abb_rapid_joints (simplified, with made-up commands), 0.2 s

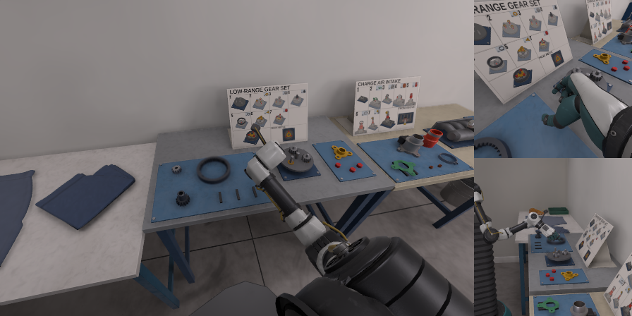R joints 8 28 100 -9 -73 101, 514 -469 92, 60 7 -80, 12 -99 0, 34, tips 15 13 124, 15 81 126, 7 43 74, -10 40 66, -22 39 60. Torso joints 401. Base. Head -33 43. Camera 65 -50 640, 61 -39 -69, -54 -84 0
MoveAbsJ [8.3,28.3,100.2,-9.0,-72.7,101.4], v10, fine, tool0;
g_MoveTo 34.3;
Set_thumb [15.4,12.7,124.3];
Set_index [14.6,80.9,125.7];
Set_middle [6.6,43.2,73.7];
Set_ring [-9.8,39.7,66.3];
Set_little [-21.5,39.0,59.8];
Set_torso [401.1];
Set_base [0.0,0.0,0.0];
Set_head [-32.9,43.1];

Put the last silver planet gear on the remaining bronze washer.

MoveAbsJ [11.3,20.8,99.0,-9.9,-67.8,91.9], v300, fine, tool0;
g_MoveTo 34.2;
Set_thumb [15.5,12.6,124.4];
Set_middle [6.6,43.2,73.8];
Set_ring [-9.9,39.7,66.5];
Set_little [-20.8,38.8,59.3];
Set_base [0.0,-0.1,0.0];
